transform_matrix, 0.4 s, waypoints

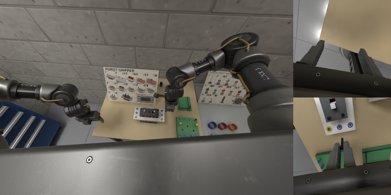R 388 -157 174, 0 0 -100, 99 -13 0, 8. L 336 317 151, 0 0 -100, 0 -100 0, 76. Base. Camera 118 -4 794, 51 -3 -86, -6 -100 0
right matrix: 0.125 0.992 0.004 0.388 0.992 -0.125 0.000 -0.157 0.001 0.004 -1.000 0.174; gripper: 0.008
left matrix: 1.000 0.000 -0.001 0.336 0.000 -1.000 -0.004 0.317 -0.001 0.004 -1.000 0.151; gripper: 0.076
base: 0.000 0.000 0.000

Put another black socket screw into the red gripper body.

right matrix: -0.496 0.869 0.004 0.407 0.869 0.496 0.001 -0.075 -0.001 0.004 -1.000 0.201; gripper: 0.000
